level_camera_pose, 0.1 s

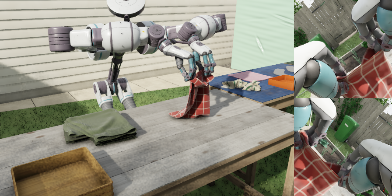R 183 322 1196, 17 97 -19, 81 -25 -53, 0, tips 23 58 152, 30 75 154, 6 59 152. L 286 322 1290, 17 97 -19, -48 25 84, 0, tips 23 -50 151, 29 -70 154, 6 -70 153. Base. Camera 1383, -1 33 94, 100 2 0
R546581549517597481581475447000t500500500i500500500m500500500 L572580572517597481452525584000t500500500i500500500m500500500 B500500500

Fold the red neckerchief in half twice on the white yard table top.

R549586545517597481581475446000t502525487i499483494m500495497 L575586569517597482452524584000t502477490i500517493m500507496
